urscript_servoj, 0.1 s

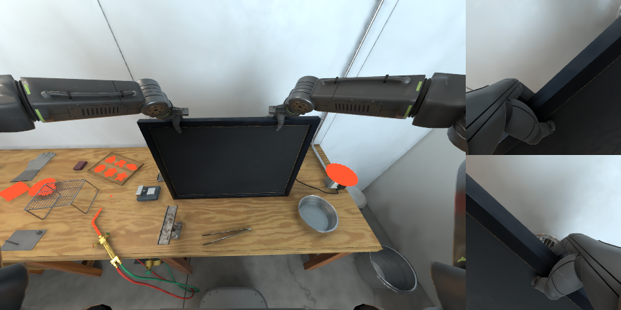R joints 116 37 -122 93 75 -50 62, 631 -170 1241, 4 0 -100, 100 4 4, 4, tips 13 30 103, 18 47 105, 5 47 106, -11 47 102, -23 53 91. L joints 119 41 -125 97 73 -52 66, 620 200 1239, 3 1 -100, -100 -3 -3, 4, tips 13 -30 103, 17 -46 106, 4 -47 105, -11 -47 103, -23 -52 92. Torso joints 924. Base. Head 0 46. Camera 139 0 1595, 69 0 -72, 0 -100 0
servoj([2.0330, 0.6522, -2.1319, 1.6301, 1.3083, -0.8747, 1.0885]) # right
rq_move(242) # right
set_thumb([0.013, 0.030, 0.103]) # right
set_index([0.018, 0.047, 0.105]) # right
set_middle([0.005, 0.047, 0.106]) # right
set_ring([-0.011, 0.047, 0.102]) # right
set_little([-0.023, 0.053, 0.091]) # right
servoj([2.0747, 0.7165, -2.1800, 1.6931, 1.2740, -0.9000, 1.1508]) # left
rq_move(243) # left
set_thumb([0.013, -0.030, 0.103]) # left
set_index([0.017, -0.046, 0.106]) # left
set_middle([0.004, -0.047, 0.105]) # left
set_ring([-0.011, -0.047, 0.103]) # left
set_little([-0.023, -0.052, 0.092]) # left
set_torso([0.924])
set_base([0.000, 0.000, 0.0000])
set_head([-0.0006, 0.7986])

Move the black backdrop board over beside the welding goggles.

servoj([2.0504, 0.6549, -2.1251, 1.6367, 1.3226, -0.8950, 1.0877]) # right
rq_move(255) # right
set_thumb([0.017, 0.060, 0.088]) # right
set_index([0.016, 0.025, 0.094]) # right
set_middle([0.004, 0.031, 0.097]) # right
set_ring([-0.010, 0.039, 0.099]) # right
set_little([-0.022, 0.053, 0.091]) # right
servoj([2.0892, 0.7198, -2.1749, 1.7004, 1.2851, -0.9175, 1.1518]) # left
rq_move(255) # left
set_thumb([0.017, -0.062, 0.086]) # left
set_index([0.016, -0.024, 0.094]) # left
set_middle([0.004, -0.036, 0.099]) # left
set_ring([-0.010, -0.038, 0.099]) # left
set_little([-0.023, -0.050, 0.091]) # left
set_base([0.000, 0.000, 0.0001])
set_head([-0.0027, 0.7994])
